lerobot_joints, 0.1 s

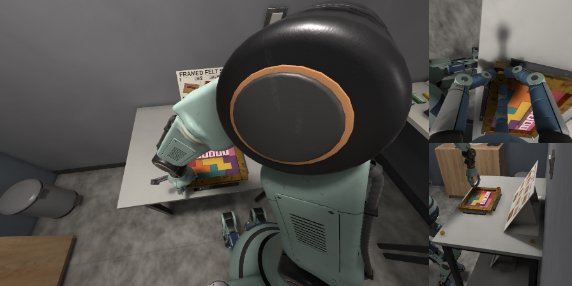R joints -48 20 124 -15 30 79, 239 298 49, 0 0 -100, 95 -30 0, 19, tips 0 -17 146, 18 5 146, -12 12 146. Torso joints 203. Base. Camera 44 201 656, 52 -7 -85, -14 -99 0
{"j1.pos": -48.2, "j2.pos": 19.9, "j3.pos": 123.9, "j4.pos": -15.5, "j5.pos": 30.0, "j6.pos": 78.5, "grip.pos": 13, "thumb_x.pos": 0.0, "thumb_y.pos": -16.8, "thumb_z.pos": 146.1, "index_x.pos": 17.6, "index_y.pos": 4.7, "index_z.pos": 145.7, "middle_x.pos": -11.8, "middle_y.pos": 12.5, "middle_z.pos": 145.7, "t1.pos": 202.6, "forward.pos": 0.0, "left.pos": 0.0, "turn_left.pos": 0.0}

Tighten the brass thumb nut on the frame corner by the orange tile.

{"j1.pos": -48.2, "j2.pos": 19.8, "j3.pos": 123.8, "j4.pos": -15.5, "j5.pos": 30.2, "j6.pos": 84.9, "grip.pos": 11, "thumb_x.pos": 0.0, "thumb_y.pos": 9.0, "thumb_z.pos": 130.3, "index_x.pos": -18.4, "index_y.pos": -5.3, "index_z.pos": 120.7, "middle_x.pos": 13.2, "middle_y.pos": -14.5, "middle_z.pos": 121.7, "t1.pos": 202.7, "forward.pos": 0.0, "left.pos": 0.1, "turn_left.pos": 0.0}
